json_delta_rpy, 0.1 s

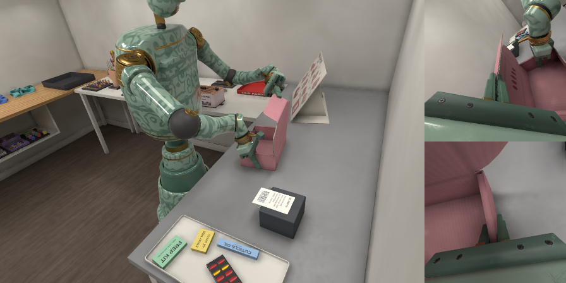R 476 -121 19, 43 -2 -90, -3 -100 1, 9. L 518 78 240, 36 -91 -20, -50 0 -87, 3. Base. Camera 691 -937 671, -39 76 -52, 92 38 -13

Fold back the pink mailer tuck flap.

{"right": {"grip": 0.00}, "left": {"position": {"x": -1.4, "y": 0.1, "z": -6.6}, "rotation": {"roll": 0.0, "pitch": -9.5, "yaw": -0.2}, "grip": 0.00}}
